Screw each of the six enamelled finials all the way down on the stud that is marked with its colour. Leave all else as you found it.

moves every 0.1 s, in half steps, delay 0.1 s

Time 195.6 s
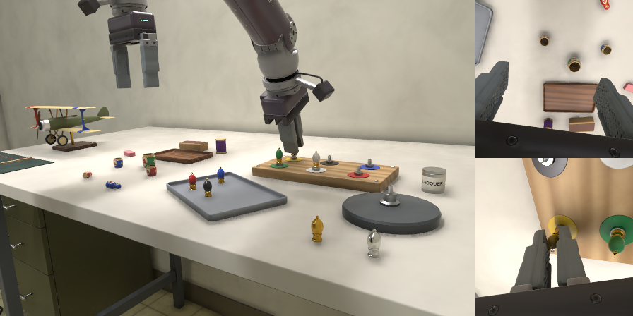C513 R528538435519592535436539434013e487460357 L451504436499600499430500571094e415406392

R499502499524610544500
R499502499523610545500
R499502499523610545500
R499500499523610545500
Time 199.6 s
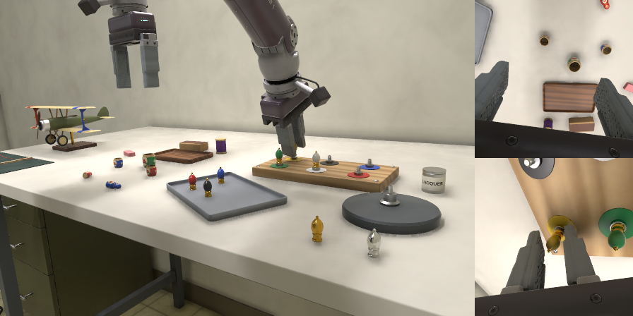C513 R528538435519591536452541422024e487460357 L451504436499600499430500571094e415406392

R499498499477390455500
R500498497477392455500
R499498496479392456500
R499498496479390456500
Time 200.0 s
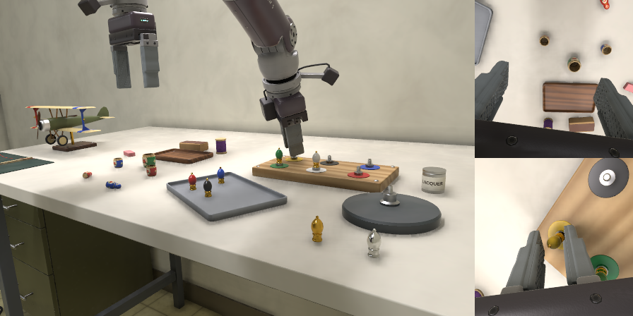C513 R528538435519591536527530408024e487460357 L451504436499600499430500571094e415406392

R500498497480398458500
R500498497487436473500
hold
hold
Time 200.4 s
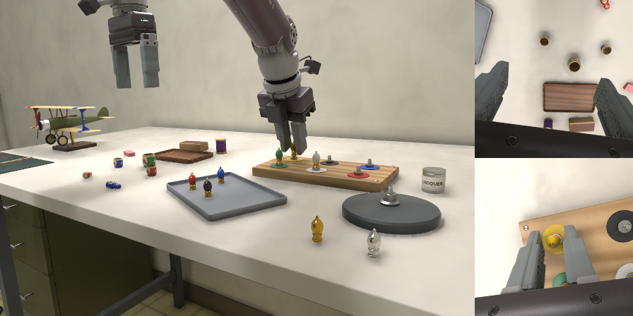C513 R528538435519591536579508439024e487460357 L451504436499600499430500571094e415406392

hold
R497498497501504501476
R497496497504516507500
R500496497511552523500
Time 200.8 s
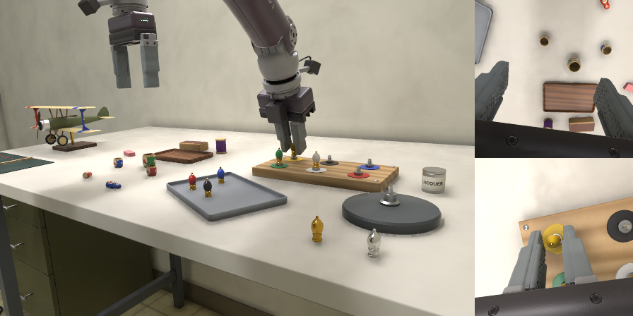C513 R527538435519591536575510435013e487460357 L451504436499600499430500571094e415406392

R500496497520588537500
R500496497523606542500
R500498497523610545500
R500498497524610547500
